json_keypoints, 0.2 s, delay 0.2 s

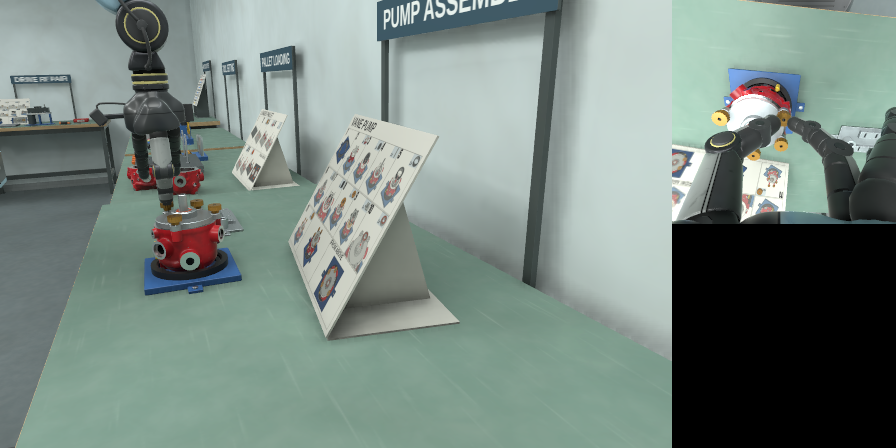R 468 -124 147, 1 0 -100, 5 100 0, 8, tips 0 -17 176, 30 126 155, 0 14 178, -30 126 155. Base. Camera 378 -1063 338, 40 87 -28, 91 -42 -2
{"arm": {"points": [467.1, -123.8, 267.3, 467.1, -137.9, 147.4, 468.6, -110.1, 147.3], "thumb": [0.0, -16.6, 175.5], "index": [30.3, 126.1, 155.4], "middle": [0.0, 14.5, 178.2], "ring": [-30.3, 125.8, 155.2]}, "base": [0.0, 0.0, 0.000]}

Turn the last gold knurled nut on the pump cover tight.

{"arm": {"points": [466.8, -123.3, 260.6, 468.9, -137.7, 140.6, 466.6, -110.2, 140.5], "thumb": [0.0, -16.5, 175.5], "index": [30.3, 125.6, 155.8], "middle": [0.0, 14.2, 178.2], "ring": [-30.3, 125.3, 155.6]}}
